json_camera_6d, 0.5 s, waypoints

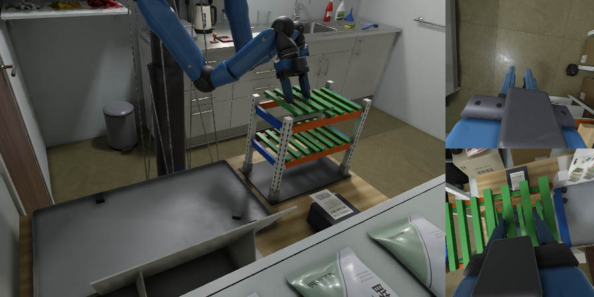R 242 -163 985, 23 97 2, -89 22 -41, 58. L 441 -459 1721, 29 67 68, 44 54 -72, 22. Base. Camera 730, 5 -83 -56
{"right": {"position": [0.242, -0.163, 0.985], "rotation": [0.404, -0.074, -0.912, -0.886, 0.215, -0.410], "gripper": 0.058}, "left": {"position": [0.441, -0.459, 1.721], "rotation": [0.850, -0.508, 0.138, 0.439, 0.540, -0.718], "gripper": 0.022}, "base": [0.000, 0.000, 0.000]}

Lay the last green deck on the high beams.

{"right": {"position": [0.231, -0.146, 0.985], "rotation": [0.409, -0.079, -0.909, -0.884, 0.213, -0.416], "gripper": 0.048}, "left": {"position": [0.441, -0.459, 1.720], "rotation": [0.850, -0.508, 0.138, 0.439, 0.540, -0.718], "gripper": 0.022}, "base": [0.000, 0.000, -0.001]}
